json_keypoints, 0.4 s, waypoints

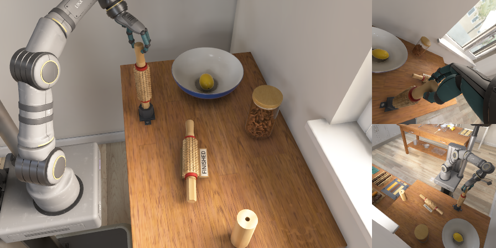R 361 310 318, 0 0 -100, 76 -65 0, 25, tips 13 20 105, 21 58 105, 5 58 105. Base. Camera 352 -532 924, 12 64 -76, 98 -18 1
{"arm": {"points": [361.2, 309.6, 438.4, 343.9, 324.3, 318.4, 378.0, 294.9, 318.4], "thumb": [12.8, 20.2, 104.6], "index": [20.8, 57.5, 105.1], "middle": [5.3, 58.1, 105.2]}, "base": [0.0, 0.0, 0.000]}

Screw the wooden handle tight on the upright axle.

{"arm": {"points": [360.4, 308.9, 438.7, 331.6, 301.2, 318.9, 387.8, 317.3, 318.6], "thumb": [12.7, 13.7, 104.6], "index": [20.7, 64.0, 105.2], "middle": [5.3, 64.7, 105.3]}, "base": [0.0, 0.1, 0.000]}
